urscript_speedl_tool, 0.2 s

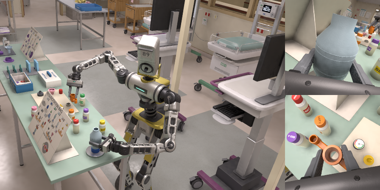R -421 1012 1815, -6 82 -57, -99 0 10, 40. L -190 1065 1385, -89 9 45, 45 0 89, 70. Base. Camera 1159, 5 46 88, 100 -10 0

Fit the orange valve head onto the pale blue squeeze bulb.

speedl(in_tool([0.177, -0.142, 0.063, 0.00, 0.00, 0.00]), a=5) # right
rq_move(254) # right
speedl(in_tool([0.000, 0.000, 0.000, 0.00, 0.00, 0.00]), a=5) # left
rq_move(115) # left
set_base([0.000, 0.000, 0.00])
